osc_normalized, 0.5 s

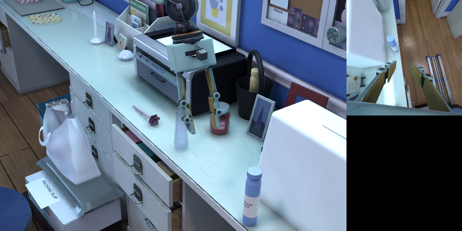R 508 -952 1035, -5 -35 -94, -92 37 -8, 62. Base. Camera -301 -1823 1763, 54 67 -51, 78 -63 -1

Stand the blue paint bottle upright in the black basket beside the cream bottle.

[0.137, -0.559, -0.127, -0.143, 0.122, 0.534, 0.30, 0.000, 0.000, 0.000]
